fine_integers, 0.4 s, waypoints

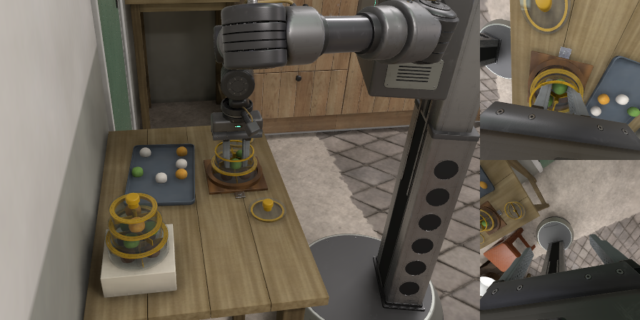R 352 -160 333, 0 0 -100, 0 -100 0, 110. L 427 256 61, 0 0 -100, 97 25 0, 30. Base. Camera 349 1200 687, 6 -83 -55, -100 -9 2
35203,-16023,33314,-31393,1,-19,11000,42689,25609,6124,19282,24790,-13,3044,0,0,0

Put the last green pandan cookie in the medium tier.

35201,-16030,33310,-31393,2,-20,11000,42721,25615,7176,19276,24779,-8,3042,1,0,1
